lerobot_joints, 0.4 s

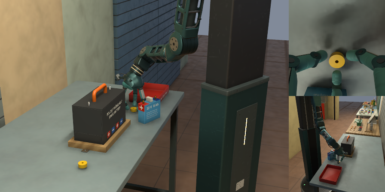R joints 10 3 72 42 -72 87, 400 18 806, 1 0 -100, -33 -94 -1, 40, tips 0 -28 151, 24 14 152, -25 14 152. Torso joints 841. Base. Camera -842 1039 1450, 71 -62 -35, -66 -75 0
{"j1.pos": 9.5, "j2.pos": 3.3, "j3.pos": 72.2, "j4.pos": 42.0, "j5.pos": -72.4, "j6.pos": 87.3, "grip.pos": 27, "thumb_x.pos": 0.0, "thumb_y.pos": -27.9, "thumb_z.pos": 151.5, "index_x.pos": 24.1, "index_y.pos": 13.9, "index_z.pos": 151.9, "middle_x.pos": -24.6, "middle_y.pos": 14.2, "middle_z.pos": 151.6, "t1.pos": 840.9, "forward.pos": 0.0, "left.pos": 0.0, "turn_left.pos": 0.0}

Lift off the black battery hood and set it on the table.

{"j1.pos": 4.3, "j2.pos": 0.2, "j3.pos": 91.0, "j4.pos": 39.9, "j5.pos": -83.1, "j6.pos": 99.5, "grip.pos": 30, "thumb_x.pos": 0.0, "thumb_y.pos": -31.2, "thumb_z.pos": 152.4, "index_x.pos": 26.9, "index_y.pos": 14.9, "index_z.pos": 151.9, "middle_x.pos": -26.3, "middle_y.pos": 15.4, "middle_z.pos": 152.5, "t1.pos": 840.9, "forward.pos": -0.1, "left.pos": 0.0, "turn_left.pos": 0.0}
